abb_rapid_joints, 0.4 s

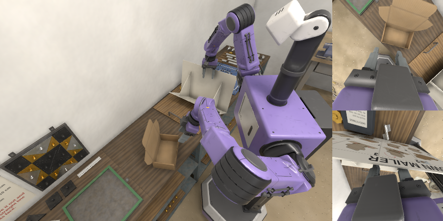R joints 164 3 -63 129 37 -55 38, 232 -508 272, 2 9 -100, -98 21 0, 50. L joints 134 24 67 126 -62 -80 120, 406 22 313, 43 -1 -90, -2 -100 0, 50. Torso joints 820. Base. Camera 386 493 976, 12 -69 -72, -99 -8 -9
T_ROB_R: MoveAbsJ [163.9,3.0,-62.8,129.1,36.9,-55.0,38.1], vmax, fine, tool0;
T_ROB_R: g_MoveTo 50.4;
T_ROB_L: MoveAbsJ [133.8,23.6,67.0,126.2,-62.5,-79.9,120.2], vmax, fine, tool0;
T_ROB_L: g_MoveTo 49.8;
Set_torso [819.7];
Set_base [0.0,0.0,0.0];

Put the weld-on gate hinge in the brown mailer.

T_ROB_R: MoveAbsJ [158.0,-7.6,-54.8,132.4,50.7,-58.2,39.9], vmax, fine, tool0;
T_ROB_L: MoveAbsJ [133.9,23.4,67.1,126.2,-62.4,-79.9,120.4], vmax, fine, tool0;
